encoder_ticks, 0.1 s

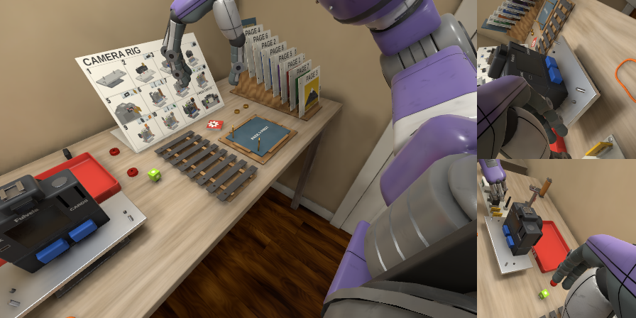R joints 123 81 -50 120 111 -89 6, 388 -271 320, 0 0 -100, 76 65 0, 59, tips 15 9 124, 21 84 125, 4 84 125, -13 84 121. L joints 121 73 -94 122 93 -41 -46, 492 182 121, 46 2 -89, -10 100 -2, 18, tips 15 -29 125, 24 -62 126, 6 -63 126, -10 -40 66. Torso joints 372. Base. Head -50 43. Camera 157 -64 436, 47 -56 -68, -77 -64 0
3450,2970,1484,3411,3311,1032,2111,59,15,9,124,21,84,125,4,84,125,-13,84,121,3426,2878,982,3439,3107,1578,1521,18,15,-29,125,24,-62,126,6,-63,126,-10,-40,66,372,0,0,2048,1476,2537

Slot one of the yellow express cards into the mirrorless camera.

3453,2969,1486,3410,3313,1029,2112,59,15,10,124,21,83,125,4,83,125,-13,83,121,3378,2840,954,3407,3077,1642,1436,14,15,-32,124,24,-61,125,6,-61,125,-10,-40,66,370,0,0,2048,1476,2537
